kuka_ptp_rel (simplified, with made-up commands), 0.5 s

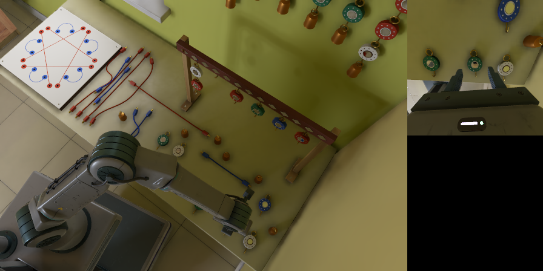R joints 36 44 -38 96 -147 -52 -86, 312 -480 58, 0 0 -100, -3 -100 0, 58. Torso joints 433. Base. Camera 188 -454 1131, 32 17 -93, 45 -90 -1

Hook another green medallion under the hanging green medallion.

PTP_REL {A1 1.23, A2 2.81, A3 1.89, A4 0.79, A5 2.19, A6 3.48, A7 -1.66}
